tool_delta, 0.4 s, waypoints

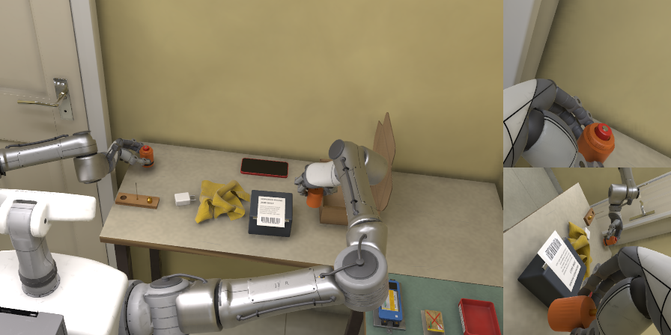R 241 1079 1170, 9 87 49, -98 1 18, 35, tips 14 25 134, 26 77 136, 7 75 135, -11 47 60. L -262 1193 1424, 78 51 36, 41 1 -91, 35, tips 14 -24 134, 26 -75 135, 6 -75 136, -11 -47 60. Base. Camera 1241, 4 65 76, 100 -6 0

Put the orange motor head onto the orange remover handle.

R488603507496500494485t501521495i498488497m500491497r500500500 L489527482480501512485t502479494i499510498m500511497r500500500 B500500500
